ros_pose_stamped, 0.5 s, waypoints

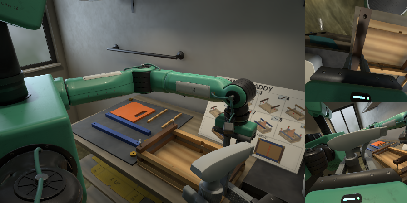R 310 -321 313, -12 99 -1, 98 12 -17, 51. L 594 -141 146, 0 0 -100, -32 95 0, 23. Base. Camera 126 -512 585, 42 81 -41, 87 -48 -5
right_pose: {position: {x: 0.3103, y: -0.3210, z: 0.3128}, orientation: {x: -0.514, y: -0.489, z: -0.422, w: 0.564}}
right_gripper: {position: 0.0509}
left_pose: {position: {x: 0.5941, y: -0.1407, z: 0.1458}, orientation: {x: -0.163, y: 0.987, z: 0.001, w: 0.001}}
left_gripper: {position: 0.0230}
base: {forward: 0.0000, left: 0.0000, turn_left: 0.000}

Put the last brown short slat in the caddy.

right_pose: {position: {x: 0.3104, y: -0.3207, z: 0.3134}, orientation: {x: -0.514, y: -0.489, z: -0.422, w: 0.564}}
right_gripper: {position: 0.0461}
left_pose: {position: {x: 0.5941, y: -0.1390, z: 0.1385}, orientation: {x: -0.164, y: 0.987, z: 0.001, w: 0.000}}
left_gripper: {position: 0.0000}
base: {forward: 0.0001, left: 0.0000, turn_left: 0.000}
